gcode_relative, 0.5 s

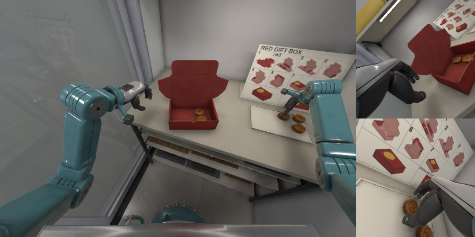R 588 -555 856, 0 1 -100, 72 -69 -1, 64, tips 15 7 124, 21 86 125, 4 86 125. L 520 129 979, 35 -14 -93, -86 35 -38, 36, tips 15 -22 124, 21 -72 125, 4 -73 125. Base. Head 0 50. Camera 166 0 1305, 64 0 -77, 0 -100 0

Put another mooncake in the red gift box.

T1 G91 G1 X0.1 Y-10.1 Z-4.1 A0.0 B0.0 C-2.0 S61.9
T1 M100 (thumb) 0.0 3.0 0.0
T1 M100 (index) 0.0 -2.5 0.0
T1 M100 (middle) -0.1 -1.9 -0.1
